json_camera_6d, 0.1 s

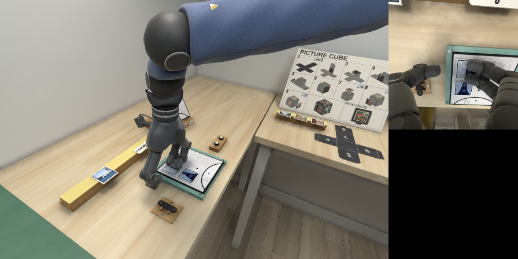R -75 119 553, -6 84 53, 48 -44 76, 48, tips 0 -36 159, 15 35 160, -15 34 160. Base. Camera 415, 7 -85 -52
{"arm": {"position": [-0.075, 0.119, 0.553], "rotation": [-0.877, -0.301, 0.374, 0.476, -0.444, 0.759], "gripper": 0.048, "thumb": [0.000, -0.036, 0.159], "index": [0.015, 0.035, 0.160], "middle": [-0.015, 0.034, 0.160]}, "base": [0.000, 0.000, 0.000]}

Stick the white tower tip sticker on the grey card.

{"arm": {"position": [-0.076, 0.110, 0.549], "rotation": [-0.860, -0.320, 0.398, 0.505, -0.419, 0.754], "gripper": 0.038, "thumb": [0.000, -0.030, 0.160], "index": [0.015, 0.029, 0.161], "middle": [-0.015, 0.028, 0.161]}, "base": [0.000, 0.000, 0.000]}
